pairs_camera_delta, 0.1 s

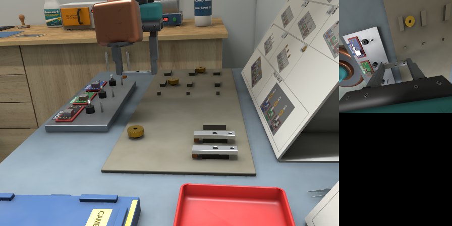R -65 -90 634, 5 92 38, 99 -1 -12, 60. Camera 230, -5 -92 -38

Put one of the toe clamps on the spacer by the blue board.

position x=-50 y=-20 z=+55 rotation rx=+0.4 ry=-0.5 rz=+0.1 grip=-5
